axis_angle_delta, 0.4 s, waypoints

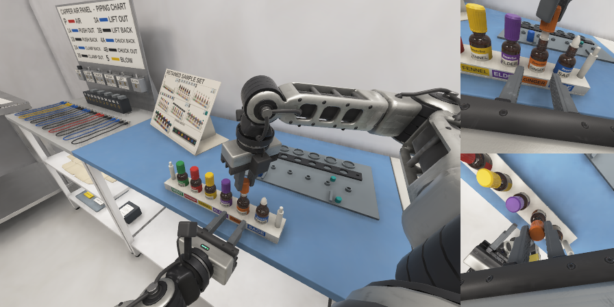R 364 -263 125, 17 -2 -99, -13 -99 0, 22. L 341 -211 46, 42 -89 -17, -91 -42 0, 42. Base. Camera 114 -50 421, 69 -47 -55, -57 -82 0

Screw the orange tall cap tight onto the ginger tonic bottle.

right position: 0.0 0.0 -2.0; rotation: -0.07 -0.99 0.09 0.2; gripper: 0.0
left position: 0.0 0.0 0.0; rotation: -0.05 -0.12 0.99 0.1
base: 0.0 0.0 0.0
